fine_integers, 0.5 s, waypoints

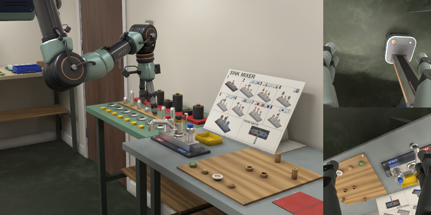R 414 -310 216, 11 0 -99, 47 88 5, 126, tips 0 -75 146, 12 74 147, -12 74 147. L 411 362 322, 0 0 -100, 0 -100 0, 126, tips 0 75 145, 12 -74 147, -12 -74 147. Base. Camera -427 -1341 531, 64 73 -24, 75 -66 0
41414,-30999,21550,7386,29408,425,12610,0,-7493,14557,1152,7367,14672,-1151,7367,14672,41095,36187,32227,-31411,5,39,12610,0,7515,14544,1151,-7409,14653,-1151,-7409,14653,0,0,0

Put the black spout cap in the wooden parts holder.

38912,-27983,19142,7518,30469,18,12610,0,-7487,14559,1152,7360,14675,-1152,7361,14675,41102,36198,32217,-31411,4,24,12610,0,7515,14544,1152,-7409,14653,-1152,-7409,14653,1,0,0
